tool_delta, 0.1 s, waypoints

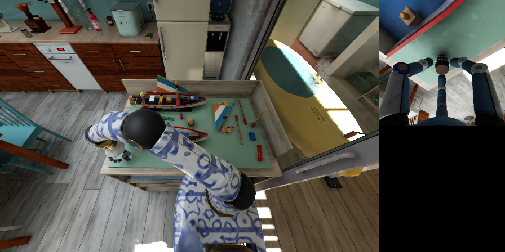R -363 683 245, 0 100 0, 34 0 -94, 40, tips 0 -28 146, 24 14 146, -24 14 146. Base. Head 0 57. Camera 1593, 0 84 55, 100 0 0

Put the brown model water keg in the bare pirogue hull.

R500500513501500501492t500505499i494496498m506497498 B501499500
